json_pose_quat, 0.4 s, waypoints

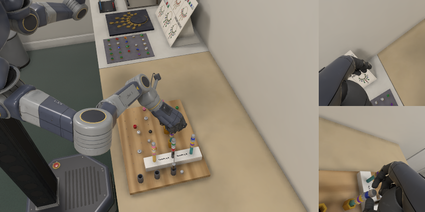R 572 -214 147, 4 -1 -100, 82 -58 3, 12, tips 18 28 107, 18 65 108, 7 44 73, -10 41 62, -21 39 58. L 505 338 418, 0 0 -100, -100 0 0, 96, tips 15 12 123, 21 -106 124, 4 -106 125, -13 -107 122, -28 -104 102. Base. Camera 390 -814 974, 15 65 -74, 97 -23 -1
{"right": {"position": [0.572, -0.214, 0.147], "rotation": [0.011, 0.888, 0.460, 0.016], "gripper": 0.012, "thumb": [0.018, 0.028, 0.107], "index": [0.018, 0.065, 0.108], "middle": [0.007, 0.044, 0.073], "ring": [-0.010, 0.041, 0.062], "little": [-0.021, 0.039, 0.058]}, "left": {"position": [0.505, 0.338, 0.418], "rotation": [0.001, 0.707, -0.707, -0.001], "gripper": 0.096, "thumb": [0.015, 0.012, 0.123], "index": [0.021, -0.106, 0.124], "middle": [0.004, -0.106, 0.125], "ring": [-0.013, -0.107, 0.122], "little": [-0.028, -0.104, 0.102]}, "base": [0.000, 0.000, 0.000]}

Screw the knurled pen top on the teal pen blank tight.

{"right": {"position": [0.573, -0.214, 0.147], "rotation": [0.002, 0.677, 0.736, 0.019], "gripper": 0.011, "middle": [0.007, 0.043, 0.075], "ring": [-0.010, 0.041, 0.065], "little": [-0.021, 0.039, 0.059]}, "left": {"position": [0.505, 0.338, 0.417]}}
